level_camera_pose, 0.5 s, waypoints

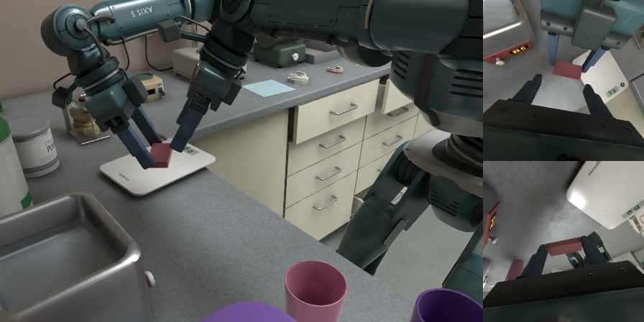R -151 291 570, 43 90 2, -4 0 100, 65. L -96 255 564, -50 86 -1, -3 0 100, 80. Camera 410, 0 48 88, 100 1 0
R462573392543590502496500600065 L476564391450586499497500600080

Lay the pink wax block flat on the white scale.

R453581416544590502497499600056 L481556391450587499496500600110
